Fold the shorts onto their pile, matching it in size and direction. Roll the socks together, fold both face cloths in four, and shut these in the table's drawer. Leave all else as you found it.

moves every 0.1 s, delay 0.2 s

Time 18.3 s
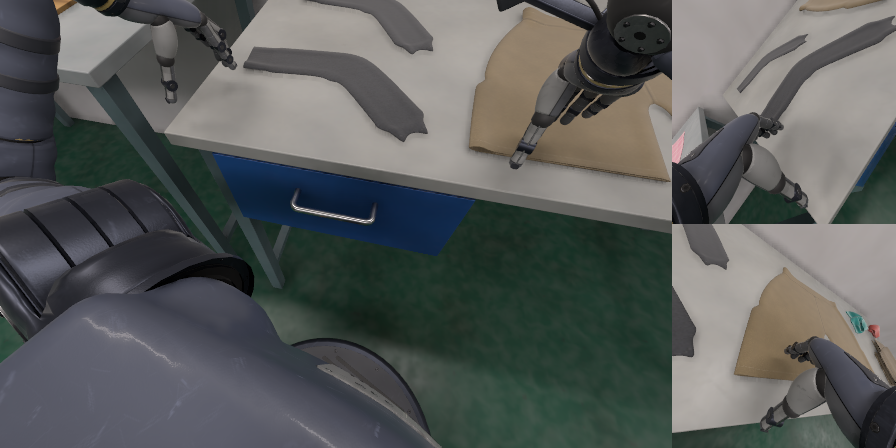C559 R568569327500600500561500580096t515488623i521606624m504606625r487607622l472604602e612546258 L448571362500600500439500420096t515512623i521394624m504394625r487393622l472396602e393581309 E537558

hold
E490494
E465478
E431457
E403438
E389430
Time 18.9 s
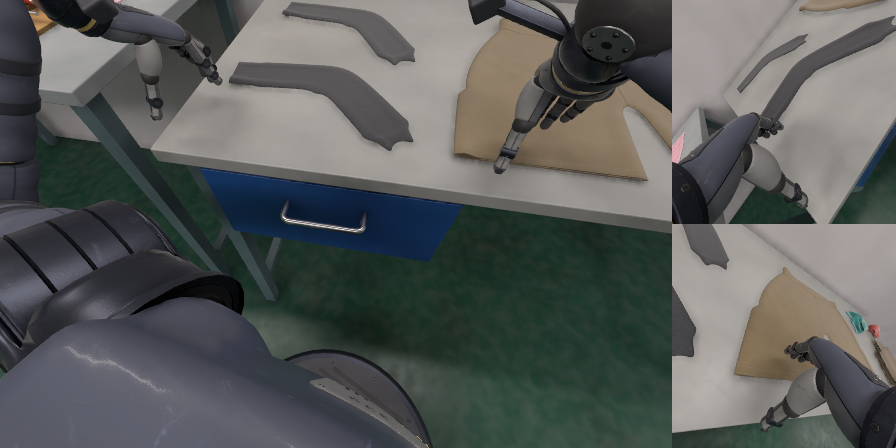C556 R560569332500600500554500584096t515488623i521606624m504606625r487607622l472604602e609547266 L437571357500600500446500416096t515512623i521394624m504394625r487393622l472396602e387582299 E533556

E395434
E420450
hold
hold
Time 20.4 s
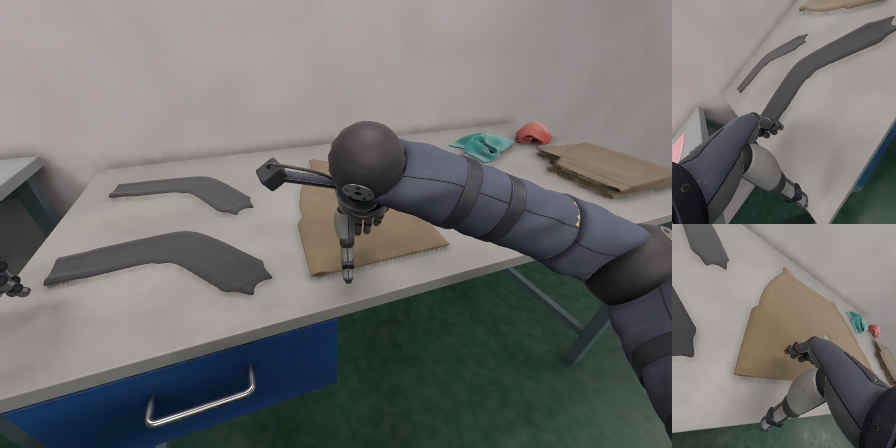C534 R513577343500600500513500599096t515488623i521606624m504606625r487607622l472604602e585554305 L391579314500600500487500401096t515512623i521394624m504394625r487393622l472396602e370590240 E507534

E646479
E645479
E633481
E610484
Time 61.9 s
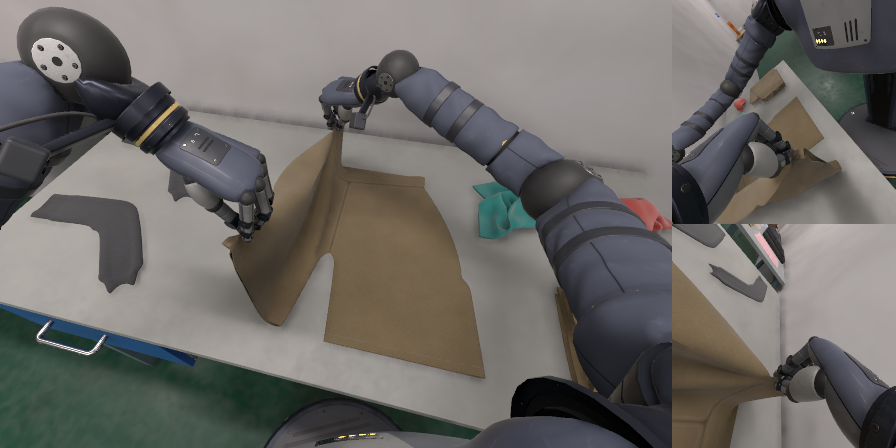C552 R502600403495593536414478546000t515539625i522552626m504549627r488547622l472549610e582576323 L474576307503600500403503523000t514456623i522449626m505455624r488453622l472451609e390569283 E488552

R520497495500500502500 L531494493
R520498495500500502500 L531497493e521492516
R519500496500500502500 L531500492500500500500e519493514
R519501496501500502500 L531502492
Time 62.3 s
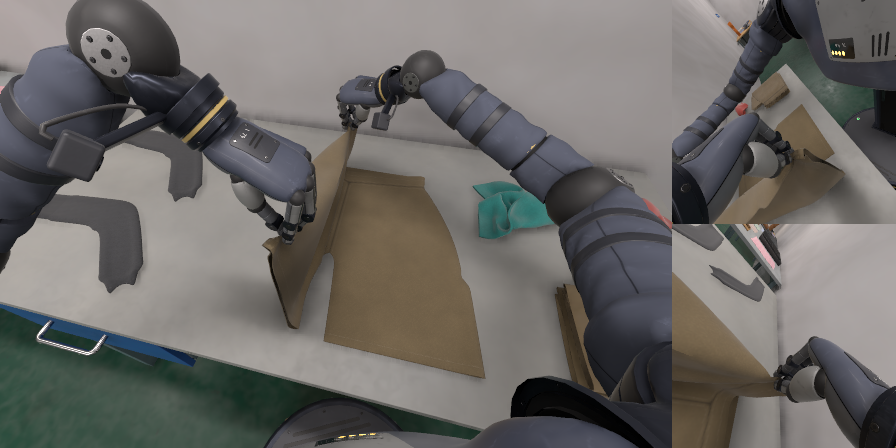C552 R511599401492593536415475546000t515539625i522553626m504549627r488547622l472549610e590577320 L488573304503600499403503523000t514456623i522449626m505455624r488453622l472451609e398566291 E488552

R520501495501500502500 L531505492
R520502495500500502500 L531507493
R519502496500500502500 L531507493500500500500
R518503496500500502500 L530509492
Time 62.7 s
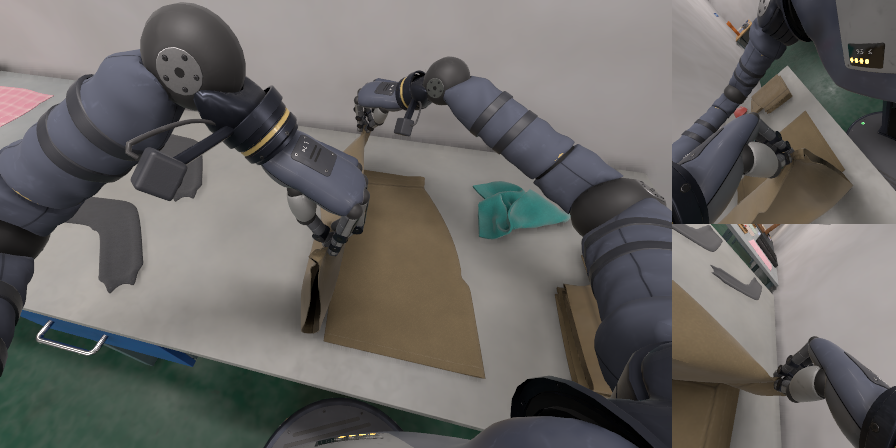C552 R520599399489592537416472546000t515539625i522553626m504549627r488547622l472549610e597578315 L502575301502600499403503523000t514456623i522449626m505455624r488453622l472451609e408564298 E488552

R518504496500500502500 L529511492
R518506495501500502500 L529512493
R518506496501500502500 L528513493
R518507496500500502500 L527515493
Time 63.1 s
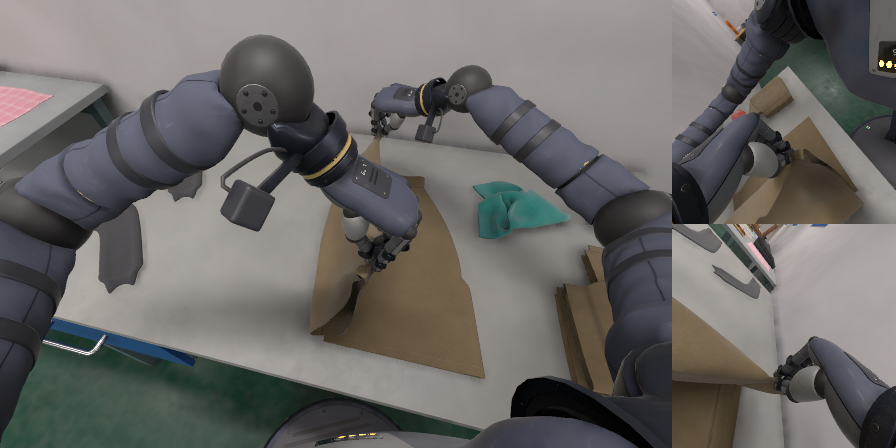C552 R528601397486592537417469546000t515539625i522553626m504549627r488547622l472549610e604578310 L515579298502600499403502523000t514456623i522449626m505455624r488453622l472451609e419565302 E488552

R517509496500500502500 L527516494500500500500
R515509496501500502500 L526517494
R516510496501500502500 L526519493
R516511496500500503500 L525520493e518498503
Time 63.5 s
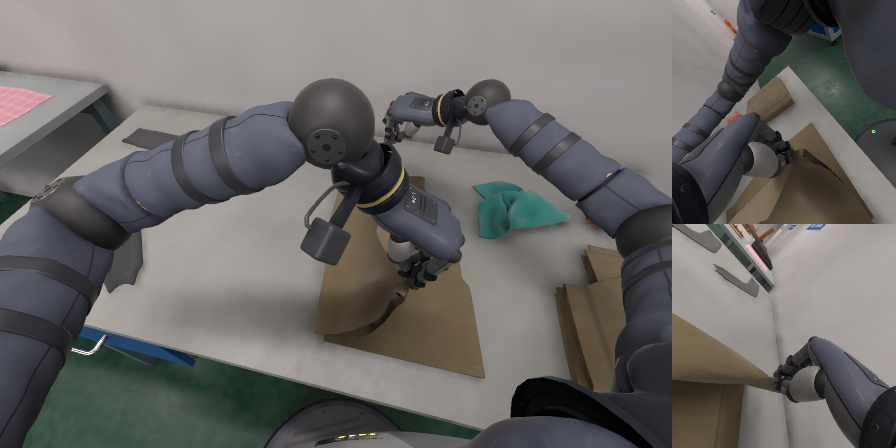C552 R535604395483591538418466545000t515539625i522553626m504549627r488547622l472549610e609579305 L528586295502600499403502523000t514456623i522449626m505455624r488453622l472451609e429567305 E488552

R515511497500500503500 L524520493e514486504
R514511497 L523521495e513484504
R514513496500500502500 L521523495e517501501
R513514497 L520524495500499500500e518513499
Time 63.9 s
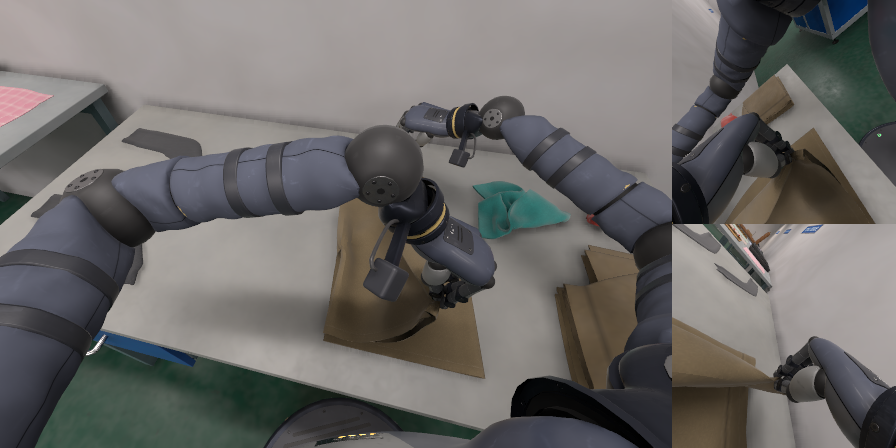C552 R542609394480590539419462545000t515539625i522553626m504549627r488547622l472549610e614581300 L539596292501600499403502523000t514456623i522449626m505455624r488453622l472451609e437566306 E488552

R513515497501500502500 L520524495e519514498
R512515497501500503500 L519525495
R511516497501500503500 L518526495
R509516498 L516526495
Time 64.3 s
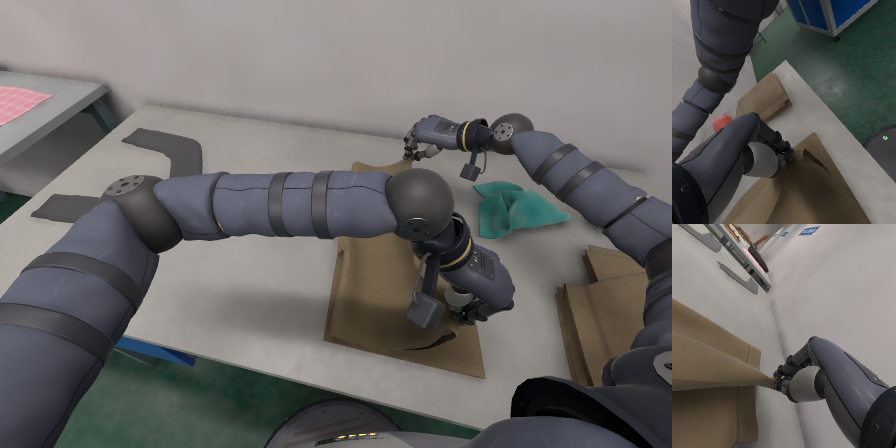C552 R548616392477589539420459545000t515539625i522553626m504549627r488547622l472549610e616582296 L548606290501600499402501522000t514456623i522449626m505455624r488453622l472451609e445568306 E488552

R507513498500500502500 L511521497
R505509499e501502497 L507514498
R502505499 L504507499500500500500
hold
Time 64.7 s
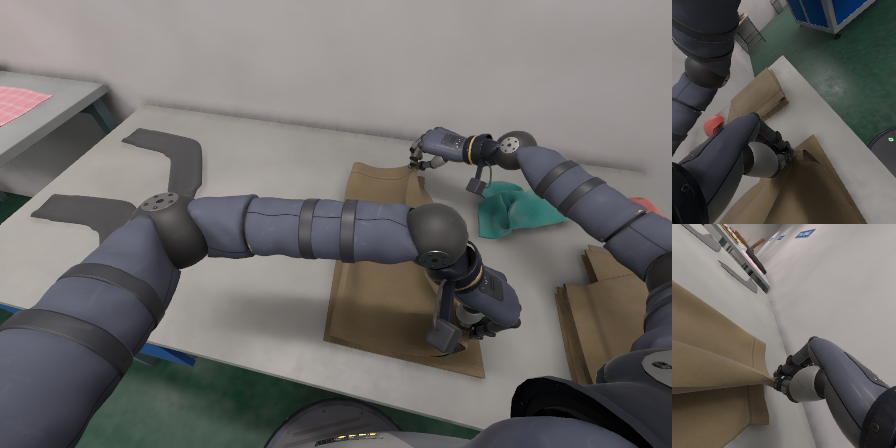C552 R552622392473588540422456545000t515539625i522553626m504549627r488547622l472549610e617586292 L554617288501600499402501522000t514456623i522449626m505455624r488453622l472451609e452574305 E488552

hold
hold
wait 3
R501501500501500501500 L502503499
R503504499 L504507498501500501500
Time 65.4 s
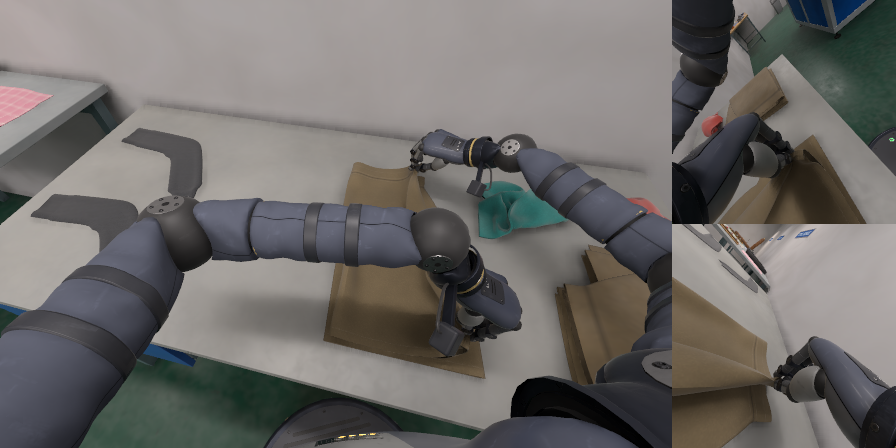C552 R552623392473588540422456545000t515539625i522553626m504549627r488547622l472549610e617586292 L555618288501600499403501522000t514456623i522449626m505455624r488453622l472451609e453575304 E488552

R505507498500500502500 L506511497
R506508498501500503500 L508514496e508515494
R505509498501500503500 L508516496e508522491
R505510498501500503500 L507517497e507518492
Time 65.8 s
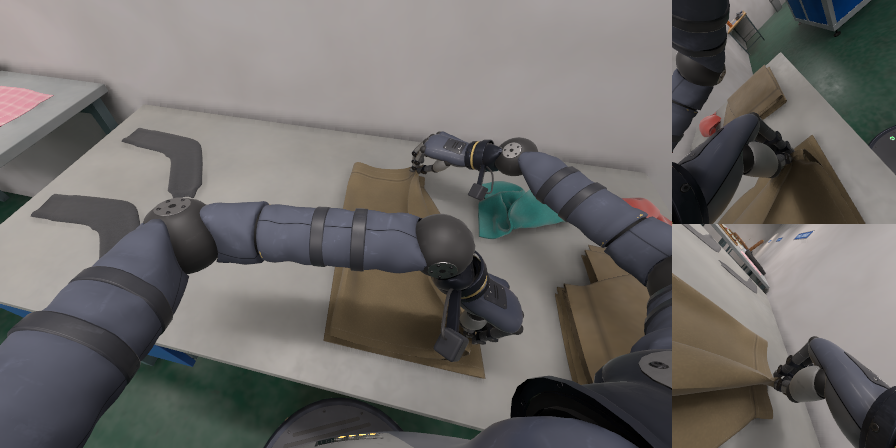C552 R553624391472587540423454544000t515539625i522553626m504549627r488547622l472549610e618587291 L557621288500600500403500522000t514456623i522449626m505455624r488453622l472451609e455576304 E488552

R504510498501500503500 L505517497501500500500e506518492
R503510498 L505516497e505521490
R502508499500500502500 L504513498e504516492
R501505499 L502509498
